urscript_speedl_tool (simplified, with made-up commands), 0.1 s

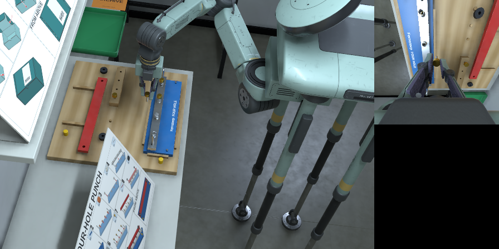R -2 1330 1222, -1 100 1, -100 -1 8, 16. Base. Camera 2311, 8 77 63, 100 -10 0

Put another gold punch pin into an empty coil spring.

speedl(in_tool([0.083, -0.097, 0.035, 0.00, 0.00, 0.00]), a=5)
rq_move(234)
set_base([0.000, 0.000, 0.00])
